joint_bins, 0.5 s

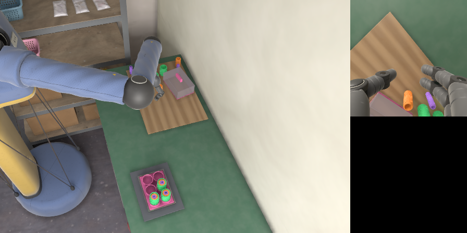R joints 90 38 -109 106 -72 -5 24, 713 -199 986, -1 0 -100, -68 74 0, 50, tips 0 -37 176, 15 36 178, -15 36 178. Torso joints 893. Camera 335 -1280 2363, 26 53 -81, 92 -38 5

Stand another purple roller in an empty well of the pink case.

124 88 131 105 128 132 146 84 128 128 128 128 128 128 128 128 128 131
